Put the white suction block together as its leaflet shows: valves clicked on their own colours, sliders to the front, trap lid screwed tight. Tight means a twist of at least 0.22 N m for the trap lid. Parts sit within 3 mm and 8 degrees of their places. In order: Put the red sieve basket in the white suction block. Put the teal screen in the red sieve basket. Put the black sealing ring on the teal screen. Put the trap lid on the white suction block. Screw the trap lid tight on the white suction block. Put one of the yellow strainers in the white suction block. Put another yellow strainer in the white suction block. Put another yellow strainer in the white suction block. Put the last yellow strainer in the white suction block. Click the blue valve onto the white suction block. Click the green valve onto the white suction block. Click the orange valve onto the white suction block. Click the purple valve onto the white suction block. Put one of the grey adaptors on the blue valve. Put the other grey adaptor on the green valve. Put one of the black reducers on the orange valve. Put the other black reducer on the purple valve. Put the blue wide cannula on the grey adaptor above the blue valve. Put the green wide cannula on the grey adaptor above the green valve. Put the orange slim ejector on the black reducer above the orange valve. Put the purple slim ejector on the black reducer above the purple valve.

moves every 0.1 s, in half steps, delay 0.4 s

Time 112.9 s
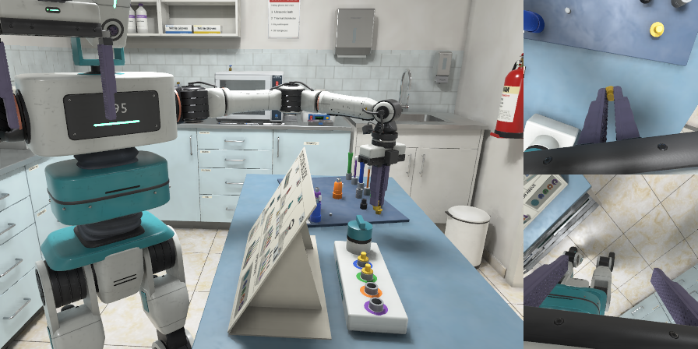C517 R423521399500600500422500438128e360488374 L585596500499600500590501545011e524526543

L481492395
L471492398
L460492401
L451492403
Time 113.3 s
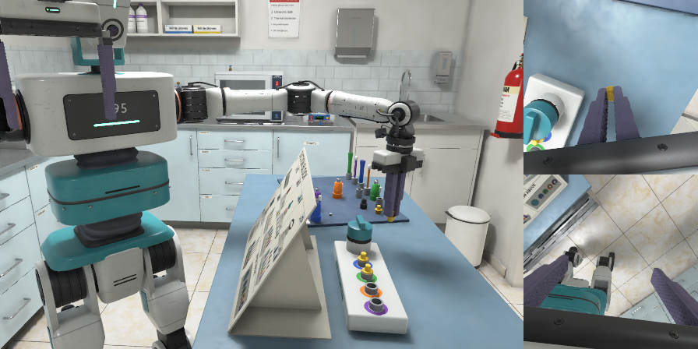C517 R423521399500600500422500438128e360488374 L586594476499600500590500544011e529524524

L448492406
L447492407
L446492406
L446494406
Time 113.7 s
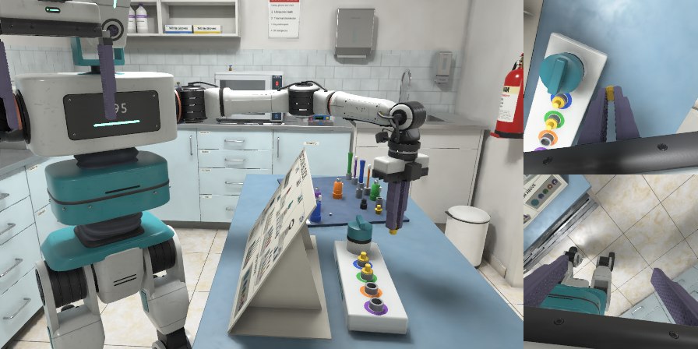C517 R423521399500600500422500438128e360488374 L578593454500600500590500545011e529523511

L448498409e480490428
L456504420e478496438
L464508435
L473522457
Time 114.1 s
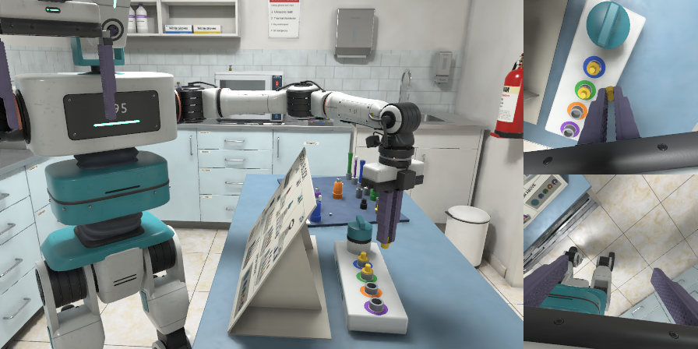C517 R423521399500600500422500438128e361488374 L566591433500600500590500544011e526523497

L484530471
L492534486
L497532494
L500520500
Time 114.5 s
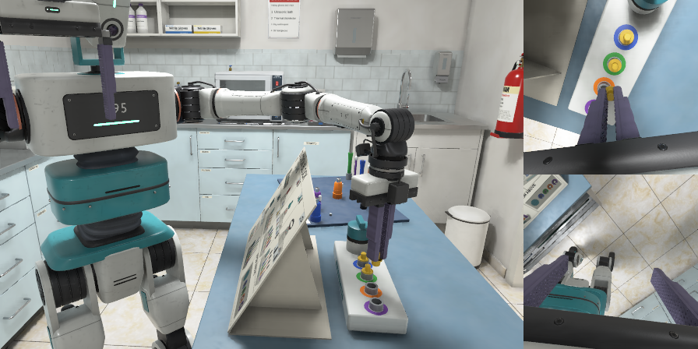C517 R422521399500600500422500438128e360488374 L558593419500600500590500544011e522523484

L501506499
hold
L500500500
hold
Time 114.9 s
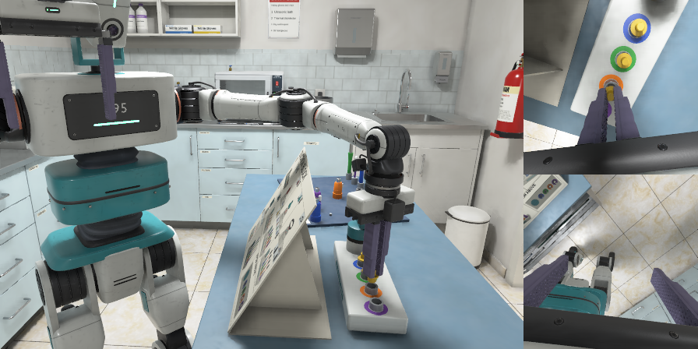C517 R423521399500600500422500438128e360488374 L557600417500600500590500544011e521526483

L500504500
L500508500
L500508500
L500508500
L500506500
L500506500
